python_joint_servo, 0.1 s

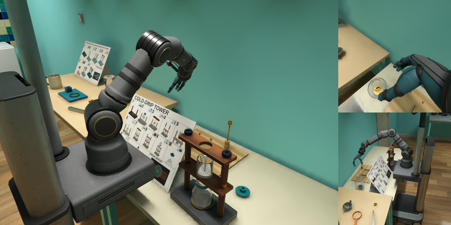R joints 19 37 40 88 14 36 -5, 543 210 285, -31 47 -82, 93 31 -17, 70, tips 13 -2 105, 18 81 106, 4 80 105. Torso joints 569. Base. Camera -220 -625 708, 59 68 -44, 75 -66 -1
arm.servo_j([0.337, 0.653, 0.694, 1.541, 0.239, 0.621, -0.093])
arm.gripper.move(0.070)
arm.move_thumb(0.013, -0.002, 0.105)
arm.move_index(0.018, 0.081, 0.106)
arm.move_middle(0.004, 0.080, 0.105)
torso.move(0.569)
base.move(0.000, 0.000, 0.000)

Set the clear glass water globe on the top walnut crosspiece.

arm.servo_j([0.263, 0.881, 0.735, 1.420, 0.135, 0.575, -0.361])
arm.move_thumb(0.012, -0.002, 0.104)
arm.move_index(0.017, 0.080, 0.106)
